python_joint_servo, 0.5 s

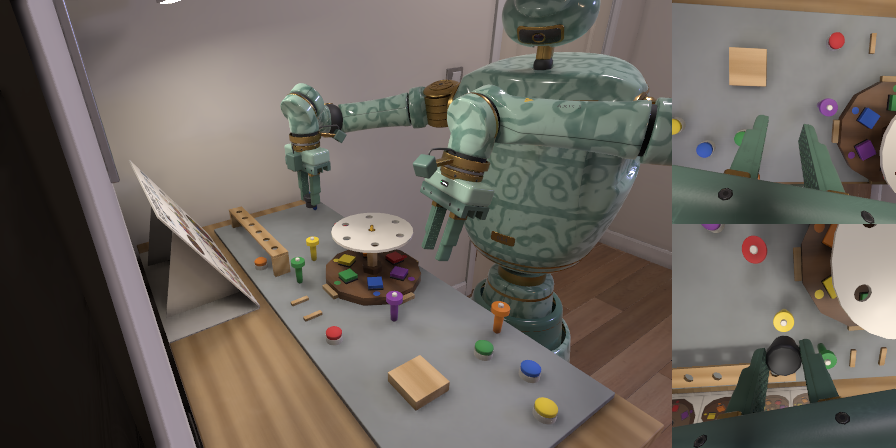R joints 83 57 -58 105 140 -141 -79, 482 -322 186, 0 -1 -100, 5 100 -1, 30. L joints 112 25 -93 100 118 -97 -98, 529 58 217, 26 -11 -96, -38 -93 0, 31. Torso joints 285. Base. Camera 1019 376 550, -59 -67 -45, -73 68 -5
right.servo_j([1.444, 0.997, -1.020, 1.824, 2.437, -2.456, -1.370])
right.gripper.move(0.030)
left.servo_j([1.959, 0.443, -1.618, 1.737, 2.065, -1.691, -1.708])
left.gripper.move(0.031)
torso.move(0.285)
base.move(0.000, 0.000, 0.000)

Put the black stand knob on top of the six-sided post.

right.servo_j([1.535, 0.867, -1.138, 1.954, 2.474, -2.408, -1.790])
right.gripper.move(0.019)
left.servo_j([1.956, 0.443, -1.618, 1.737, 2.062, -1.689, -1.709])
torso.move(0.286)
